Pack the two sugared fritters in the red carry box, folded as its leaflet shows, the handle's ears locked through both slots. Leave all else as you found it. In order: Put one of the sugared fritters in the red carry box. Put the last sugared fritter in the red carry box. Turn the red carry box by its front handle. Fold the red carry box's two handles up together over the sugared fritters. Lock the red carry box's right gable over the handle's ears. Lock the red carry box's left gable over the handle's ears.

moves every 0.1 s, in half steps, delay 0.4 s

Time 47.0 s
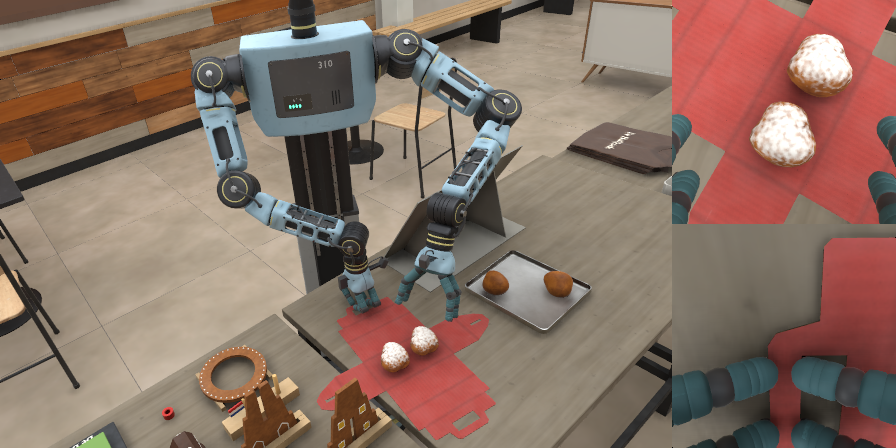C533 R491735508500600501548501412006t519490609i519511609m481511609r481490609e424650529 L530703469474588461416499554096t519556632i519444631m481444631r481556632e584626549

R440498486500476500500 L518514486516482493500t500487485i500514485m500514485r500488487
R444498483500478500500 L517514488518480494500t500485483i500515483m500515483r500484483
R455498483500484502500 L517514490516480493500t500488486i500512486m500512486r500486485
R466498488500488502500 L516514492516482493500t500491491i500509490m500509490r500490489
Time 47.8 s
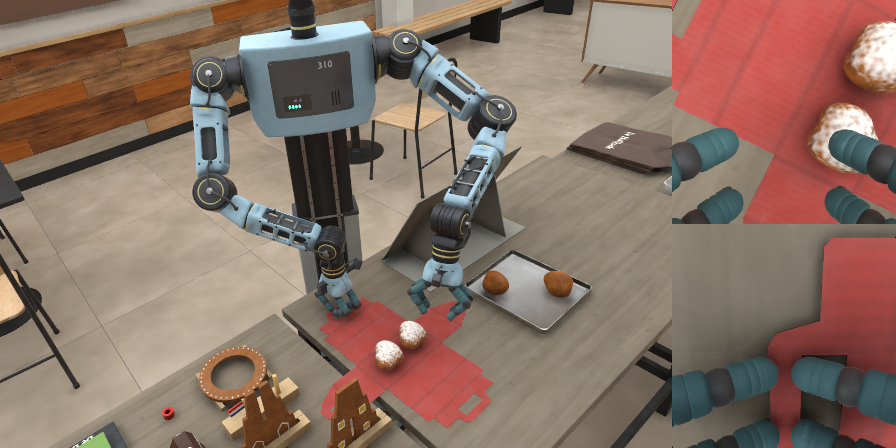C533 R476735505500600501566501425006t519490609i519512609m481512609r481490609e410649526 L536707465486595473407496537038t519527611i519472612m481472612r481528613e579627542

Lt500497498i500502498m500502498r500499498
Lt500498500i500502500m500502500r500498499
R496498499 L499500504500498500500t500499500i500503499m500503499r500499500
R489498495498498500500 L498502508502496500500t500499500r500499500
R478498489498494500500 L499504514504496499500t500499500i500501500m500501500r500499500
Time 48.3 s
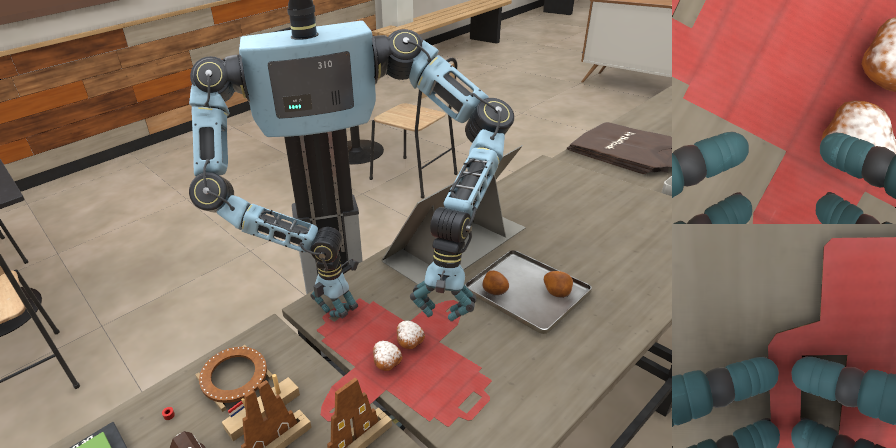C533 R475735504499600501567501426006t519490609i519512609m481512609r481490609e409648526 L537708464488596475406497534030t519522609i519477609m481477609r481524609e578627541

R467500484500490500500 L499506520507494497500t500500501
R454500477500486500500 L500508525507492497500t500501501i500499501m500499501
R443500472500480500500 L501510531509490496500t500501500
R427500469500474500500 L502512535511488496500
R415500468500470500500 L501514539511488496500
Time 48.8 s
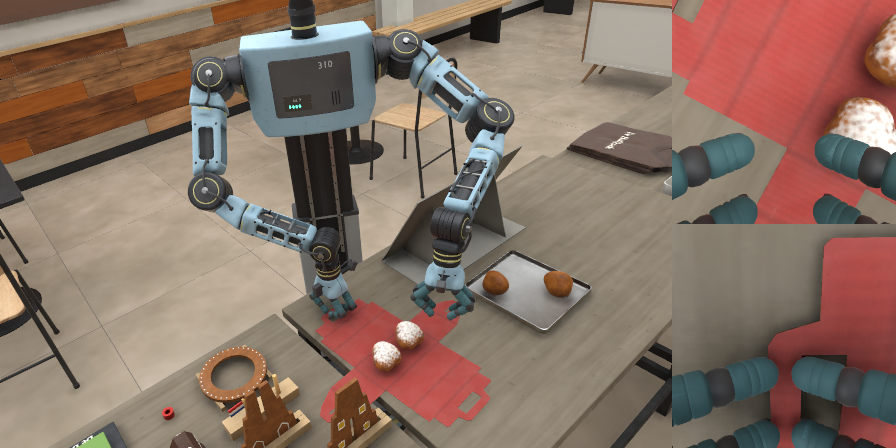C533 R473734503500600500569500427006t519490609i519512609m481512609r481490609e406648525 L537709466488596477406496533027t519521609i519479609m481479609r481523609e578628541

R406498470500464500500 L501516539514486495500
R401498477500460500500e433466495 L501516541514486495500
R401498485500458500500 L501516541514486495500
R405500494500456502500 L503516542513486497500
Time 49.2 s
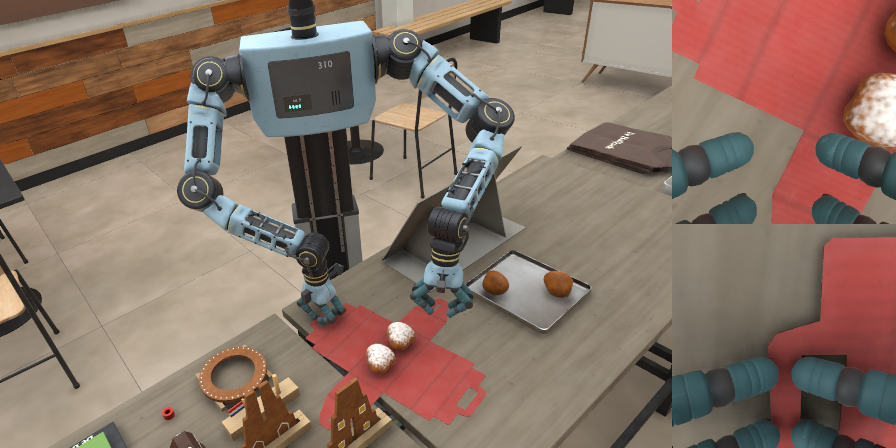C533 R463735498500600501577500436006t519490609i519512609m481512609r481490609e399645524 L537711470491598481404496527028t519522609i519478609m481478609r481523609e579628542

R416500499500456502500 L503516542513486497500
R428500502500458500500 L503514540514486495500
R440500502500462500500 L503514538512488494500
R452500503500466500500 L502512533511488496500
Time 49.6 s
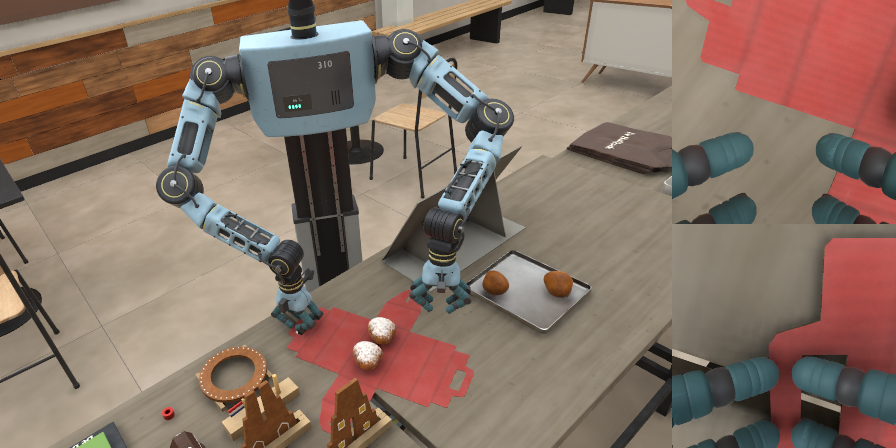C533 R447734494500600500590500456006t519490609i519512609m481512609r481490609e387640524 L538714477495599488402497518028t519522609i519478609m481478609r481523609e579629544

R462498503500470500500 L501510529509490498500
R470498503500474502500 L503508523507492497500
R479498503500480500500 L502506519505494497500
R485500503500486500500 L501504515
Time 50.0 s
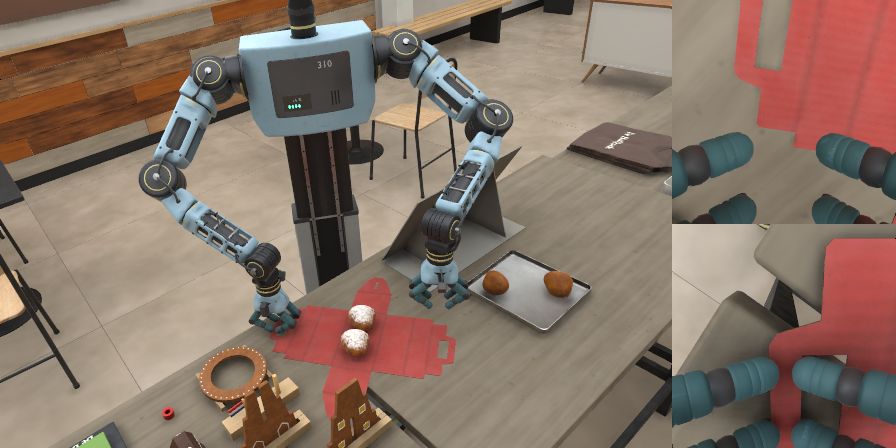C533 R435735493500600500598500478006t519490609i519512609m481512609r481490609e380636525 L539716484498600495401499511028t519522609i519478609m481478609r481523609e579630545

R491500502500490500500 L500502510502498499500
hold
hold
hold
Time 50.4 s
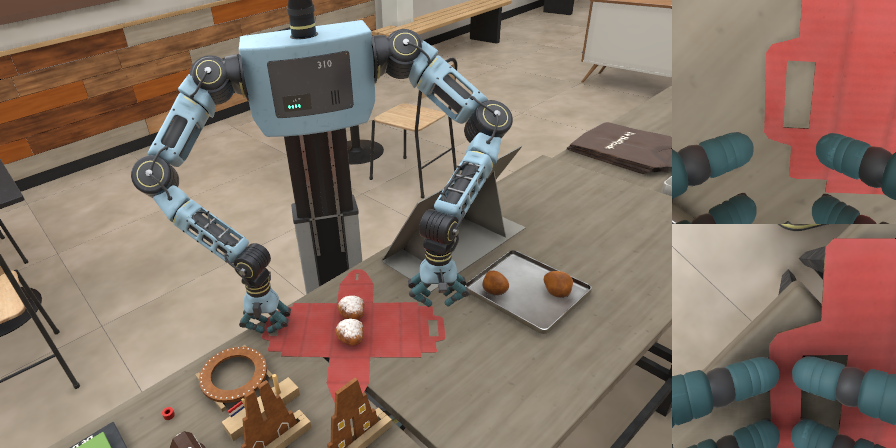C533 R430734494500600500600500492006t519490609i519512609m481512609r481490609e378634526 L539718487500600499400500506028t519522609i519478609m481478609r481523609e579631545

hold
hold
L501500502
R501498504
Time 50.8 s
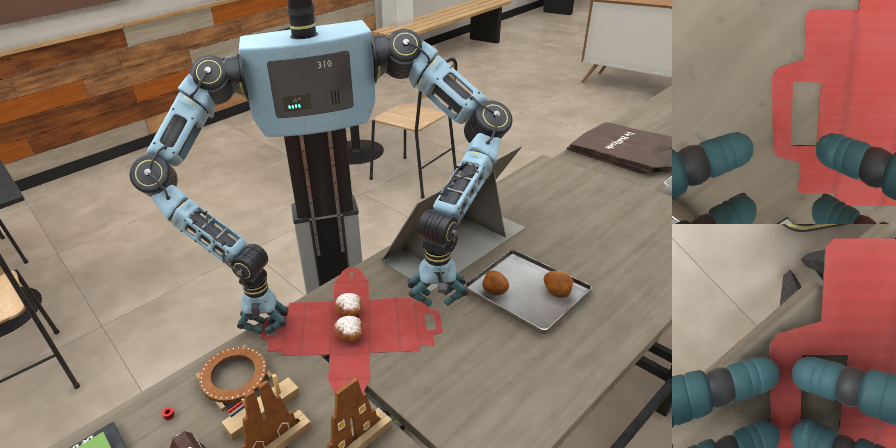C533 R429735494500600500600501495006t519490609i519512609m481512609r481490609e377634526 L539718488500600500400500505028t519522609i519478609m481478609r481523609e579631545

hold
L501498502
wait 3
L500518500
L500540500
L499562498e471522485
L499570498500502500500
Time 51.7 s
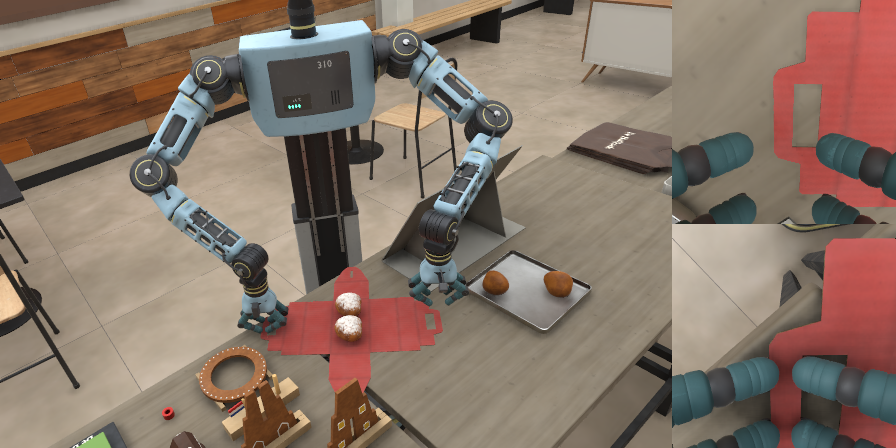C533 R430735494499600500600501495006t519490609i519512609m481512609r481490609e377634526 L539718488500600500400500505028t519522609i519478609m481478609r481523609e579631545

L499566498
L500554500
L500542502
L501532504
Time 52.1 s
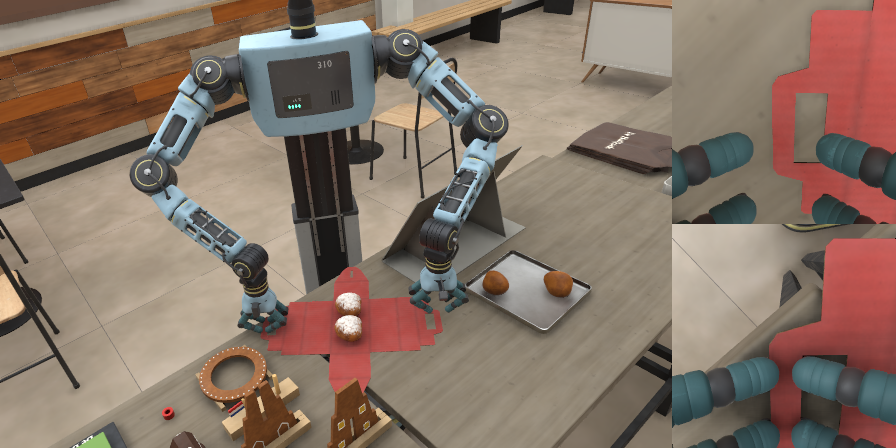C533 R430735494499600500600501495006t519490609i519512609m481512609r481490609e377634526 L539727487500600500400500505029t519522609i519478609m481478609r481523609e575634544

L499520504
hold
hold
hold
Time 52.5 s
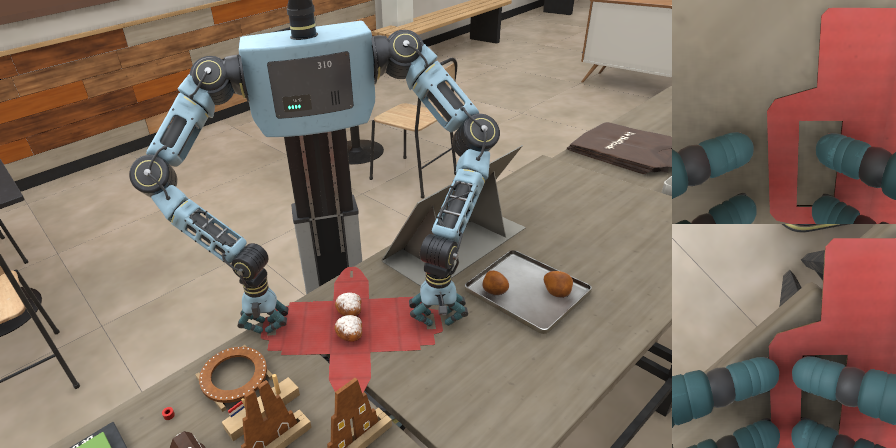C533 R430734494500600500600501495006t519490609i519512609m481512609r481490609e377634526 L539735487500600500400500506028t519522609i519478609m481478609r481523609e570637543

Lt500495500i500505500m500505500r500495500
hold
hold
Lt500496501i500504501m500504501r500496501
Lt500496501i500504501m500504501r500496501
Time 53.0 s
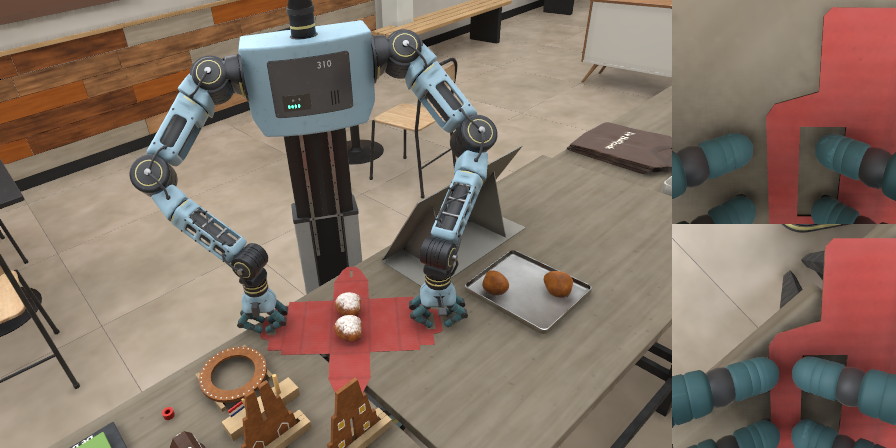C533 R429735494500600500600500495006t519490609i519512609m481512609r481490609e377634526 L539736487500600500400500506027t519521609i519478609m481478609r481522609e570638543

Lt500496501i500504501m500504501r500496501
L503506503t500496501i500504501m500504501r500496501
Lt500496501i500504501m500504501r500496501
Lt500496501i500504501m500504501r500496501
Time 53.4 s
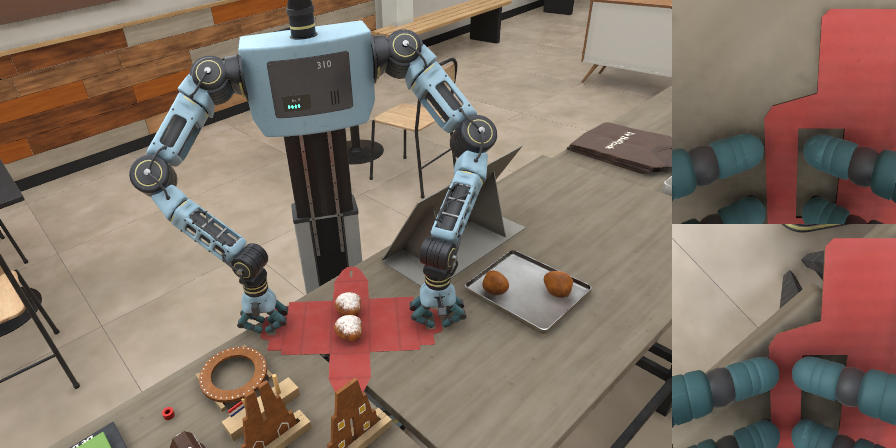C533 R429735494500600500600500495006t519490609i519512609m481512609r481490609e377634526 L539736487500600500400500506015t519515608i519484608m481484608r481516608e570638543

Lt500496501i500500501m500504501r500496501
Lt500500501m500499501r500496501
Lt500500499i500501500m500501500r500499500
Lt500498499i500504498m500504498r500498498
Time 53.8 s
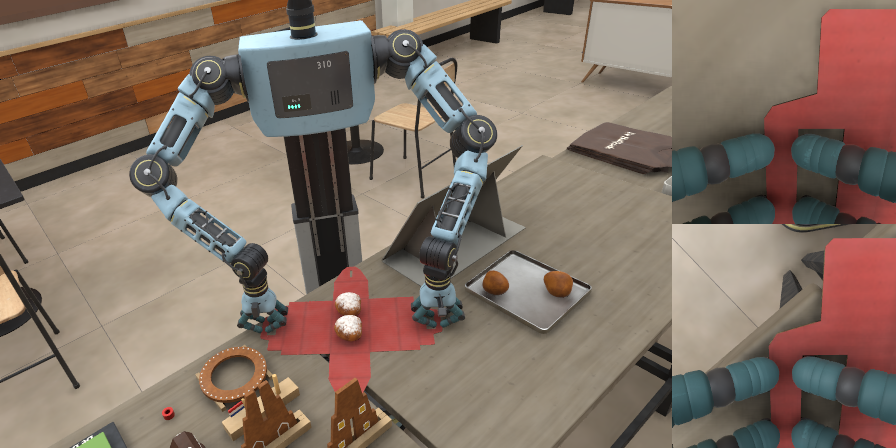C533 R429734494500600500600500495006t519490609i519512609m481512609r481490609e377634526 L539736487500600500400500506006t519510609i519488609m481488608r481511608e570638543

Lt500497497i500507496m500506496r500495496
Lt500496497m500507496r500494496
hold
hold
hold
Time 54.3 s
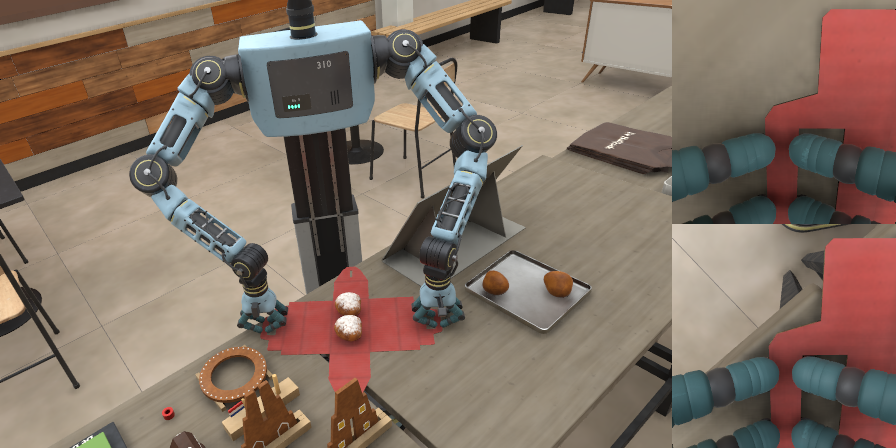C533 R429734494500600500600500495006t519490609i519512609m481512609r481490609e377634526 L539736487500600500400500506006t519510608i519488608m481488608r481510608e570638543

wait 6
L501504502
hold
L501502502
R502496500499502504500 L501494502499500498500
R502490500500504508500i500493495m500493495r500506496 L501482502500500492500
R504478501502502519500 L499468504498502481500
R504464501501502529500 L495456503499502471500
R508452502502500537500 L493448504498502465500
R510444500501502541500 L489442504497500460500t500496498
R515440499501502541500e554494461 L485440503497500458500e477488468
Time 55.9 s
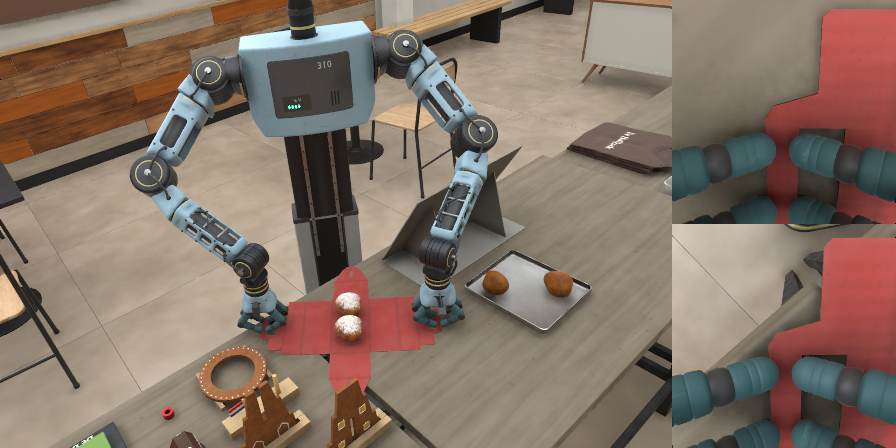C533 R430734494497600501600503494006t519490609i519511609m481512609r481490609e378634525 L539734487503600500400503506006t519510609i519488609m481489609r481510609e570637542

R516440500501502541500 L481438502497500458500e471488465
R521438499502500537500 L479438501498500463500t500496497r500493495
R523440499502500533500 L475438502498500467500
R527440498502500527500 L472440504498500473500
